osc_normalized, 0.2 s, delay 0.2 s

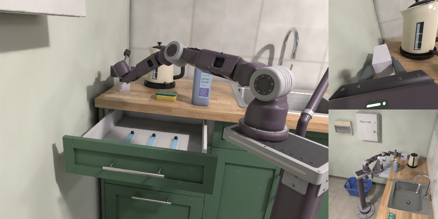R 871 26 235, 83 -48 -30, -50 -86 0, 53. Camera -226 589 486, 76 -57 -33, -58 -81 6

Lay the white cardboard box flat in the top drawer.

[-0.014, 0.001, 0.075, 0.000, 0.000, 0.000, 0.24]
